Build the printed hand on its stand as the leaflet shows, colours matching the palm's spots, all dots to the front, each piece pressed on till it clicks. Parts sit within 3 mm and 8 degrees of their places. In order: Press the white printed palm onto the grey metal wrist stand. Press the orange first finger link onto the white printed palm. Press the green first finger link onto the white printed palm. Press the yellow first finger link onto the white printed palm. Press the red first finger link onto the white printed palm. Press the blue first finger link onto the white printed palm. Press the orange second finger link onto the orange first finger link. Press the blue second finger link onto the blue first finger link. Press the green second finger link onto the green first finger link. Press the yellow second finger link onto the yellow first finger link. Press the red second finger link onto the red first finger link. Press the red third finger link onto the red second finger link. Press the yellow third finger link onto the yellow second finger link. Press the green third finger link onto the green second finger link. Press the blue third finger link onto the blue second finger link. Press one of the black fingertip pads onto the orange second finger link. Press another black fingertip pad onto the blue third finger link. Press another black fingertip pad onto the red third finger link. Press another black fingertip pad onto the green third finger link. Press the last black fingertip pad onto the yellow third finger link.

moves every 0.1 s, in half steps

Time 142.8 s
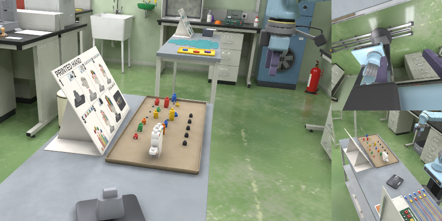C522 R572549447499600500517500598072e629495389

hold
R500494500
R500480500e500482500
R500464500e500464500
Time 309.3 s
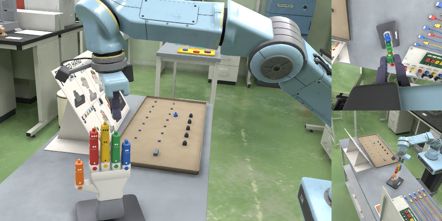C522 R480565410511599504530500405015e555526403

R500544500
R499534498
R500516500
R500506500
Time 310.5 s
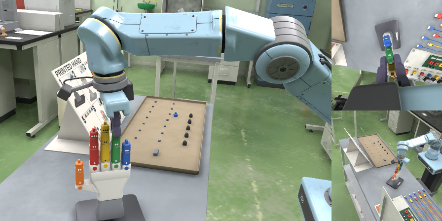C522 R480574410509600503530500405015e556526401

R500496500
R500494500
hold
hold
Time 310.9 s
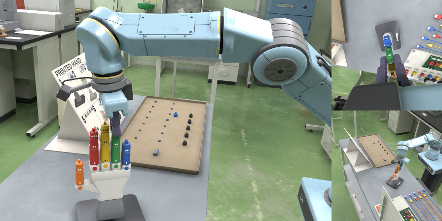C522 R480574410511599504530500405015e556527401

R502494499500500500510
R502494499500500500508
hold
hold
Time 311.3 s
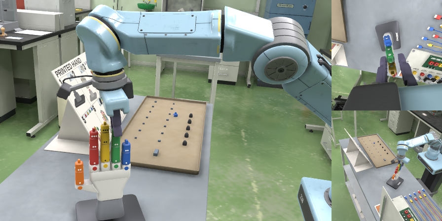C522 R480573410511599504530500405023e556526401

R497500499
R496498502
R497492503
R499482503
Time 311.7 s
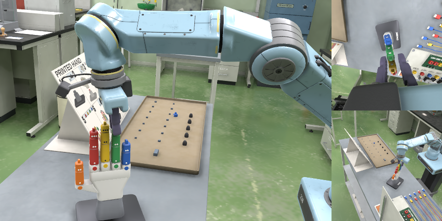C522 R480572410511599504530500405023e555527402

R503474518
R512470547
R519484579
R524510601499498503500
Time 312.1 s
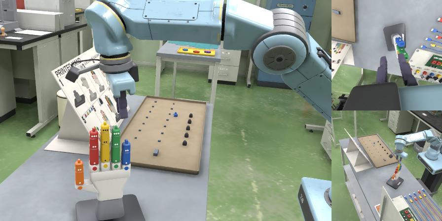C522 R483568423510599504531500405023e557523406

R528530610499496503500
R532536615500496504500
R530540615500496504500
R529540612500496504500
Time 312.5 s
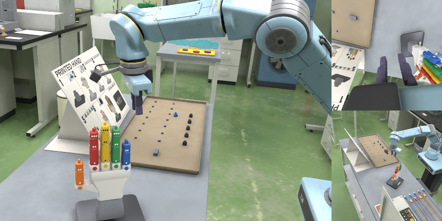C522 R490576448507600503533501406023e560517414

R529540612500496504500
R529540612501496506500
R529544614501496506500
R529544614500496504500
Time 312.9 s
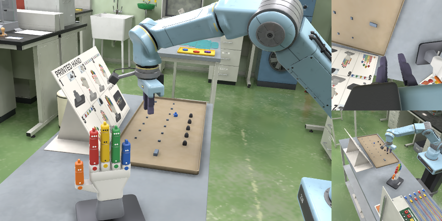C522 R496586473503600504536502407023e560516425

R529542612500496504500
R529542612499496507500
R529542612499496507500
R529542612501496506500
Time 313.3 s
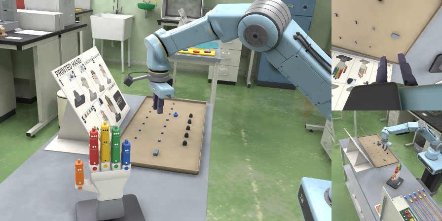C522 R502595498498600503539504408023e559519440

R529544612501496506500
R529542612501496506500
R529540612501496506500
R529542612501496506500
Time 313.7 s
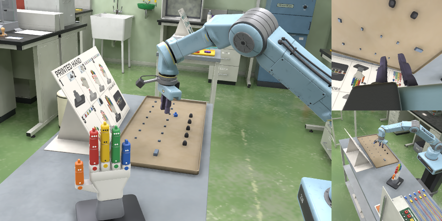C522 R509604523494600504542506409023e559526458

R529542614501496506500
R529540612501496506500
R529538614501496506500
R529536614499494507500
